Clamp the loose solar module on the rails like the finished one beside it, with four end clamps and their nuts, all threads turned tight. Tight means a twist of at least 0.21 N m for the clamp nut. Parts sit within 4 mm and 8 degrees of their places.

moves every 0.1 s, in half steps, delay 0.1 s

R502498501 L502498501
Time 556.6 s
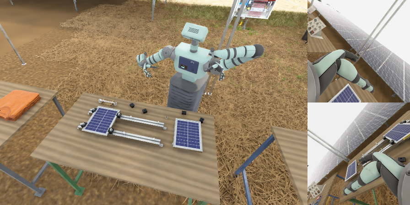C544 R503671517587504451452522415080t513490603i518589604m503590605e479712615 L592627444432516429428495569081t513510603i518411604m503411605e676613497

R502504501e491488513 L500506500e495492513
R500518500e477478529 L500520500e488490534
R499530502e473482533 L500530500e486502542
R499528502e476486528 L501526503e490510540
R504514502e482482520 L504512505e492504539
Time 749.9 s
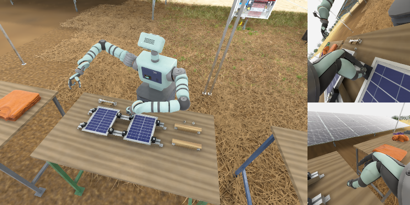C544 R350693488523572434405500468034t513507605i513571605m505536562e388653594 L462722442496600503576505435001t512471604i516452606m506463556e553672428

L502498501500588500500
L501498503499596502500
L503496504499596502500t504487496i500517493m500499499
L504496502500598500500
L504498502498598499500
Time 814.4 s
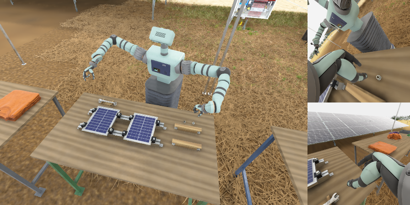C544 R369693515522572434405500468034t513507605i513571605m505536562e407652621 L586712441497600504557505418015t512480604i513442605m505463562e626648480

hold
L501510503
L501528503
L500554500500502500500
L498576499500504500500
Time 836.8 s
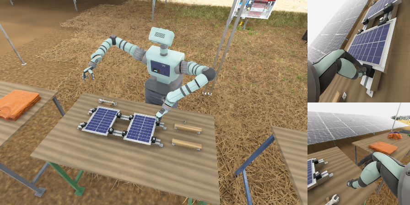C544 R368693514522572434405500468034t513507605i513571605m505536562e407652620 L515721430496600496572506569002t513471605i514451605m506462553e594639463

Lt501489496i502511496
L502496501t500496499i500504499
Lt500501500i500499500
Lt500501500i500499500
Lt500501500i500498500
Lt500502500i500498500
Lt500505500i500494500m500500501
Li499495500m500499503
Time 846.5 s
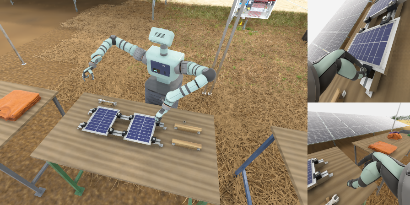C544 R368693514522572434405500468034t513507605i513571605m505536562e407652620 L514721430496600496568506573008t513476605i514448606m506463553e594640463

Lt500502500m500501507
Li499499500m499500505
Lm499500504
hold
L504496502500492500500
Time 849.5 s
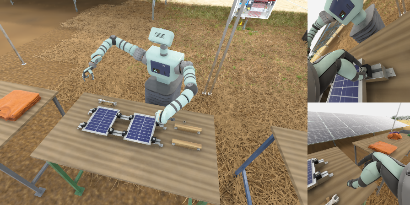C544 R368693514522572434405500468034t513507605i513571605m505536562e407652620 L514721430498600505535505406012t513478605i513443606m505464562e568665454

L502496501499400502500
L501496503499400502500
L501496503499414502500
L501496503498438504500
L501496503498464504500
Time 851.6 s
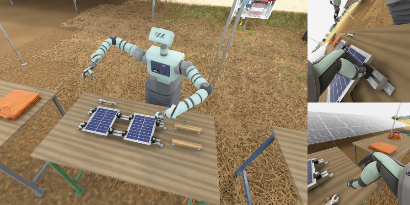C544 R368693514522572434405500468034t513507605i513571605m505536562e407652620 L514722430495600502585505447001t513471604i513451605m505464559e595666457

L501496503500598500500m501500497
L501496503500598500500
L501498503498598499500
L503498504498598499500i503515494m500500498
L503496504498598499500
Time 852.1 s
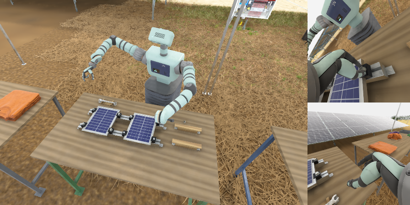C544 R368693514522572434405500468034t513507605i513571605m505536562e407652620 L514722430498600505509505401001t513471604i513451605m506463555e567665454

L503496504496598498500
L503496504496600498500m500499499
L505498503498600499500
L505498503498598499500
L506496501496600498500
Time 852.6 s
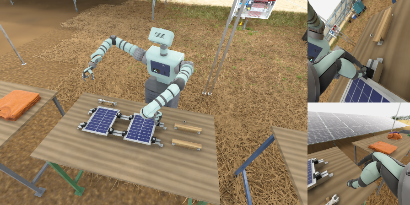C544 R368693514522572434405500468034t513507605i513571605m505536562e407652620 L514722430502600504426505433002t513471604i515451605m506463553e547659460

L506496501496600498500
L504498500498598499500
L504496500500598500500
L504496500500598500500
L504498500500596500500
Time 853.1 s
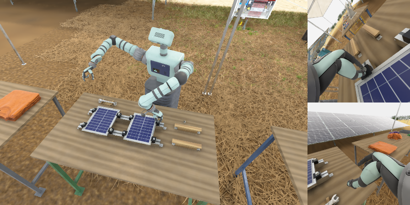C544 R368693515522572434405500468034t513507605i513571605m505536562e407652620 L514722430505600499402505520002t513471604i515451605m506462553e549647462

L504498500500596500500t502485495m500500499
L503496499499596502500
L503496499499596502500e569480494
L503498499500596500500
L503498499500596500500
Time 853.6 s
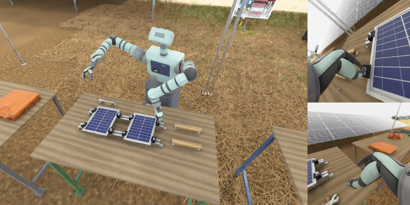C544 R368693514522572434405500468034t513507605i513571605m505536562e407652620 L515722430503600495457505590002t513471604i515451605m506462552e563638461

L503498499500592500500t503485495
L503496499502576501500
L503496499501554503500
L502498501499528502500
hold
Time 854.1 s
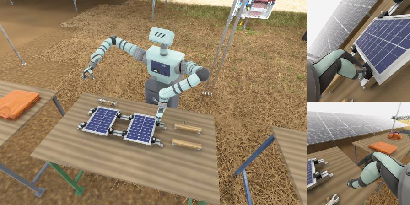C544 R368693514522572434405500468034t513507605i513571605m505536562e407652620 L515722430499600494526506596002t514471604i515451605m506462552e584638461

hold
L502496501502500501500t502488496i501511496
Lt501496499i500504499
L502496501t500501500i500499500
Lt500501500i500499500
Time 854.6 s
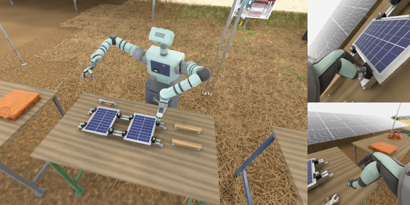C544 R368693514522572434405500468034t513507605i513571605m505536562e407652620 L515722430499600495527505596004t514472605i514450606m506462552e584638461

Lt500502500i500498500
Lt500502500i500498500
L502496501t500505500i500495500m500500502
Lm500501505
Li499496500m500501507
Lm500501506
L502498501500498500500m499500505
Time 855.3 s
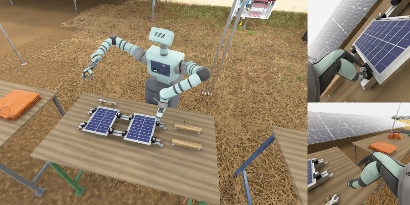C544 R368693514522572434405500468034t513507605i513571605m505536562e407652620 L514722430499600495527505596012t513478605i514444606m506463557e584638461

L502496501500486500500t499500500
L504496502500468500500
L504496502500438500500
L502496501500410500500m500500501
L501498503500398500500
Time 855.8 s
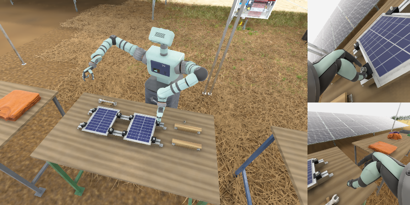C544 R368693514522572434405500468034t513507605i513571605m505536562e407652620 L515721430500600495501505600012t513478605i513443606m505464562e578637461

L501498503498396499500
L501498503498398499500
L503498504500398500500
L504498502500396500500
L502498501500396500500
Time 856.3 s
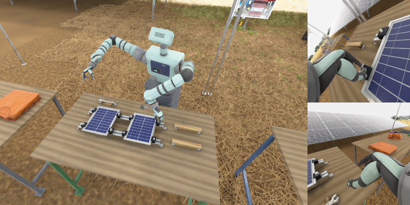C544 R368693514522572434405500468034t513507605i513571605m505536562e407652620 L515721430504600497413505549012t512478605i513443606m505464562e553643462

L502498501500398500500
L502498501500400500500
L502498501500400500500
L504498502500400500500
L504498502499398502500
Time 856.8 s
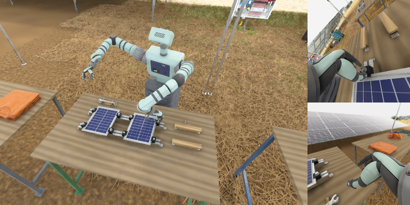C544 R368693514522572434405500468034t513507605i513571605m505536562e407652620 L514721430505600502407505464012t512478605i513443606m505464562e545653462

L504498500499398502500
L504498500502400501500
L504498500502400501500
L506498501500398500500
L506498501499398502500e609526475
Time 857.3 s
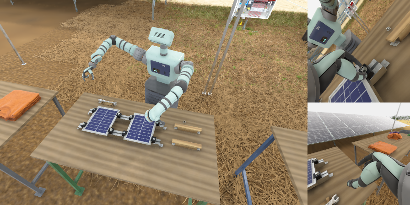C544 R368693514522572434405500468034t513507605i513571605m505536562e407652620 L514722430501600505478505403012t512478605i513443606m505464562e553663457

L505496503499398502500
L504494502499402502500
L502494501499424502500
L501496503501448503500
L499498502499474502500
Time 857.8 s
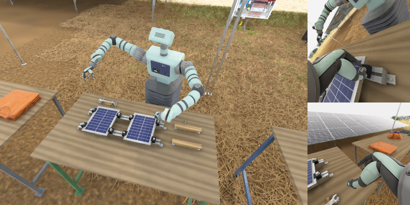C544 R368693514522572434405500468034t513507605i513571605m505536562e407652620 L514721430497600504565505424012t512478605i513443606m505464562e585667455

hold
L502498501499500502500
hold
hold
L504498502500496500500t500496500i499504500
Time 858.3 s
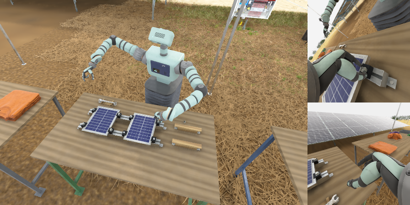C544 R368693514522572434405500468034t513507605i513571605m505536562e407652620 L514721430496600503570505429012t512478605i513443606m505464562e586667455

L504500502500492500500t500494500i499506500
Lt500494500i500506500
Lt500494500i501507500
Lt500495500i501507500
L501496503499504502500t500497499i500504499
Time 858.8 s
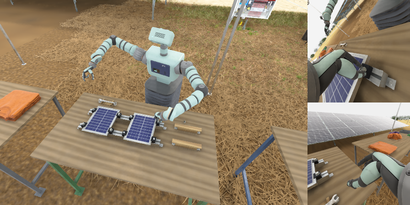C544 R368693514522572434405500468034t513507605i513571605m505536562e407652620 L514722430496600503573505432004t513473605i513449606m505464562e587668455

L503496504499520502500t501492497i502509496m500500498
L504498502500542500500t501486495i502514494m500500497
L502498501501570498500t502484494i503515494
L501498503500590500500t502484494i503516494m500500497
L501498503500598500500
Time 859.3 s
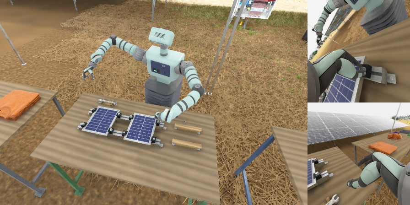C544 R368693514522572434405500468034t513507605i513571605m505536562e407652620 L514722430497600505540506408001t513471604i514451606m505463560e571667454

L503496504498600499500t501485495m500500497
L503496504498600499500
L503496504498600499500
L503496504498600499500t502485495m500500497
L504498505498600499500
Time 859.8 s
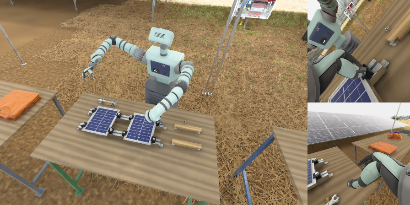C544 R368693514522572434405500468034t513507605i513571605m505536562e407652620 L514722430501600505458505409001t513471604i514451606m505463557e550662458

L505498503498602499500
L505496503498602499500m500499498
L505496503498600499500
L504498500500598500500
L504498500500598500500
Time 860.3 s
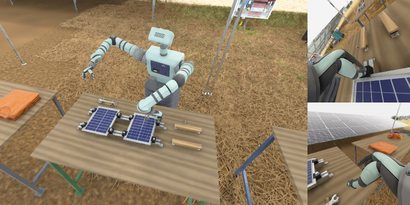C544 R368693515522572434405500468034t513507605i513571605m505536562e407652620 L514722430505600501402505482002t514471605i514451606m505463553e547651461

L504496500500600500500
L504496500500598500500
L504498500500598500500
L504498500499598502500
L503496499499598502500e574484495
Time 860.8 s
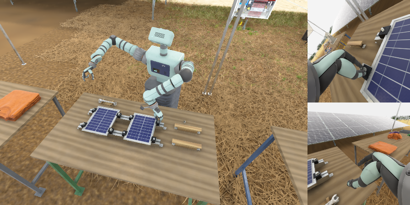C544 R368693515522572434405500468034t513507605i513571605m505536562e407652620 L515722430504600496435506576002t513471605i514451606m505462553e561639461

L503498499500598500500
L503498499500598500500
L503498499502598501500
L503498499502594501500
L503496499499578502500
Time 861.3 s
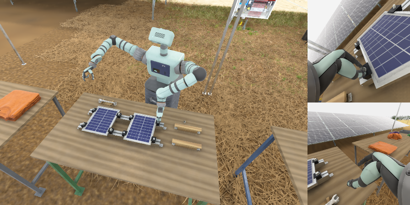C544 R368693514522572434405500468034t513507605i513571605m505536562e407652620 L515722430500600494514506599002t513471605i514451606m505462553e580638461

L502496501499556502500
L502498501502530501500
hold
hold
hold
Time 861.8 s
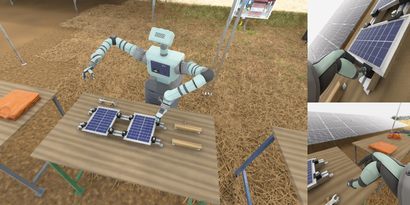C544 R368693514522572434405500468034t513507605i513571605m505536562e407652620 L515722430497600495555505583002t514471605i514451606m505462553e591640462

Lt500488496i501511496
L502496501t500496499i500504499
Lt500501500i500499500
L502496501t500501500
Lt500502500i500498500
Lt500502500i500498500
Lt500505500i500494500m500500501
Lm500500503
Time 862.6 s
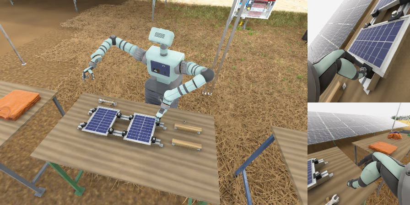C544 R368693514522572434405500468034t513507605i513571605m505536562e407652620 L514722430497600495555505583007t514475605i514448606m505462553e591640462

Lt499503499i499496499m500501504
Lm500501506
Lt499500500m500501506
hold
hold
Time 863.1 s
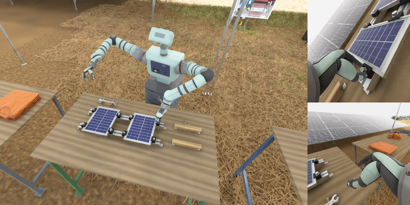C544 R368693514522572434405500468034t513507605i513571605m505536562e407652620 L514722430497600495555505583012t513478604i513443605m505464560e591640462

L502496501m500500502
L502494501
hold
hold
L504498502
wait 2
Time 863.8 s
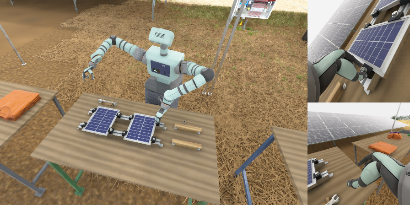C544 R368693514522572434405500468034t513507605i513571605m505536562e407652620 L515721430497600495555505583012t513478605i513443605m505464562e592639462

hold
L502496501500498500500
L502494501499488502500
L502494501499476502500
L502496501500452500500
L501496503501432498500
L501496503500422500500
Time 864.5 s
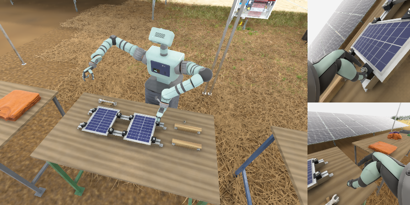C544 R368693514522572434405500468034t513507605i513571605m505536562e407652620 L515721430499600495524505597012t513478605i513443605m505464562e584638461

L502498501498420499500
L502498501498420499500
L501496503500424500500
L503496504500440500500
L504498502501460498500
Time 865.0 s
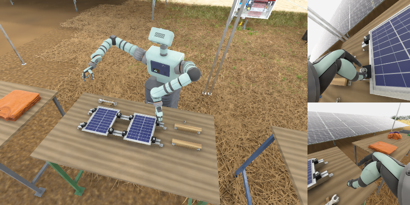C544 R368693514522572434405500468034t513507605i513571605m505536562e407652620 L514721430502600495460505592012t513478605i513443605m505464562e569638461

L504498502500482500500
L504498502498494499500
hold
hold
L503502499502504501500
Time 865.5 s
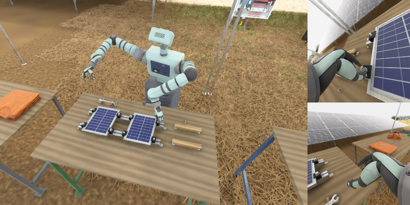C544 R368693514522572434405500468034t513507605i513571605m505536562e407652620 L515721430503600495448506585012t513478605i513443605m505464562e564639461

L504506497
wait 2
L504498502
hold
Lt500496499i500501500
Lt500494499i500504500
Lt500495500
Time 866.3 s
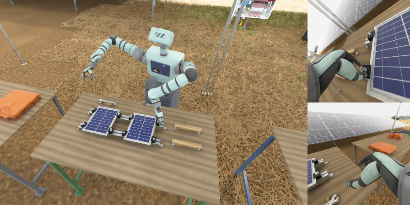C544 R368693514522572434405500468034t513507605i513571605m505536562e407652620 L515722430503600496450505586009t513475604i513444605m505464562e565639461

Lt500496500i500504500
Lt500502500i500504500
Li500504500
Li500504500
Li501504500
Li501504500
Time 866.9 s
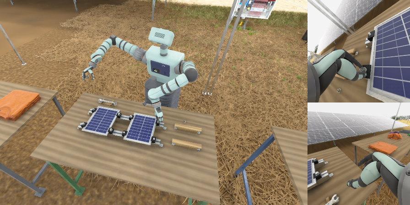C544 R368693514522572434405500468034t513507605i513571605m505536562e407652620 L515722430503600496450505586006t513476604i513450605m505464562e564639461

Lt500499500i500501500
Lt501492498i501507497m500500499
Lt502482495i503516493m500500498
Lt503474489i505525486m500500497
Lt502474488i504526485m500500497
Lt502474488i503526485m500500497
Lt503474488m500500497
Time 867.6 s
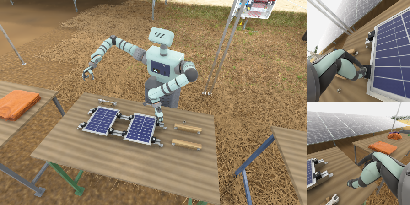C544 R368693514522572434405500468034t513507605i513571605m505536562e407652620 L515722430503600496450505586001t512472604i514453605m505464558e564639461

hold
Lm500500497
hold
hold
Lt504474488m500500498
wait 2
L502496501499510502500t505474488i505526486m500499499
L502496501499522502500
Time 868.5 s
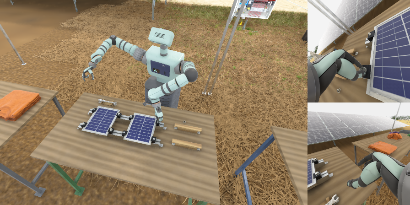C544 R368693514522572434405500468034t513507605i513571605m505536562e407652620 L515722430502600495452505588001t513472604i514453605m505463554e565639461

L504496500500530500500
L504498500500534500500
L502498501500536500500
L502498501500538500500
L502496501500538500500
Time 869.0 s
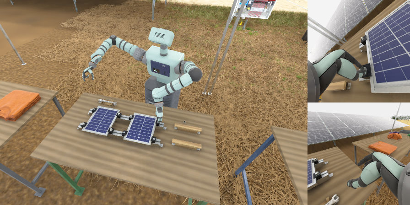C544 R368693514522572434405500468034t513507605i513571605m505536562e407652620 L515722430501600495479505598002t515472604i514453605m505463553e571638461

L502496501500538500500t500475488
L502498501499538502500
L502498501499536502500
L502496501502536501500
L500496500502538501500
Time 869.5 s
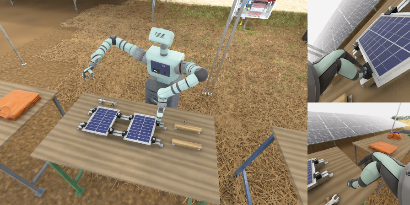C544 R368693514522572434405500468034t513507605i513571605m505536562e407652620 L515722430499600494514506599001t517472604i513453605m505463553e581639461

L502498501500538500500
L502496501500536500500t498475489i506527485
L502496501500530500500e520498504
L500496500499526502500t496476489
L499496502499520502500
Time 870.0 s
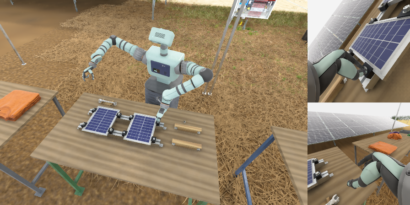C544 R368693514522572434405500468034t513507605i513571605m505536562e407652620 L515722430498600495545505589001t519471604i513453605m505463553e589639462

L501496503500516500500t494475489
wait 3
Lt495482493i504521490
Lt497493498i501508497
Lt500501500i500499500
Lt500501500i500499500
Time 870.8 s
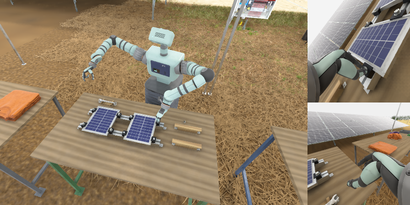C544 R368693514522572434405500468034t513507605i513571605m505536562e407652620 L515722430497600495553506585002t519472604i513452605m505463553e591640462

Lt500502500i500499500
L502498501t500502500i500499500
Lt499506500i500494499m500500501
Lt496505500i499493499m500501504
Lt495503500
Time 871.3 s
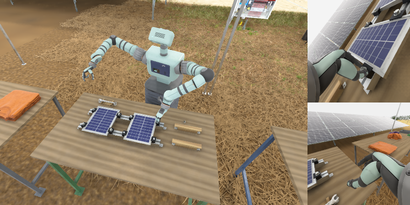C544 R368693514522572434405500468034t513507605i513571605m505536562e407652620 L515722430497600495553505585009t519477604i513447605m505463554e591640462

Li500498500m500500506
Lt497500500
Lm500500504
L502496501m500500502
L502494501m500500502
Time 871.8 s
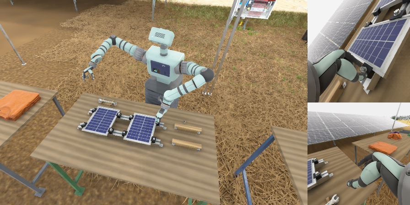C544 R368693514522572434405500468034t513507605i513571605m505536562e407652620 L515722430497600495553505585013t513479604i513443605m505464561e591640462

L502494501
hold
L504496502
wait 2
L502490501t500501500i500498500
L502480501
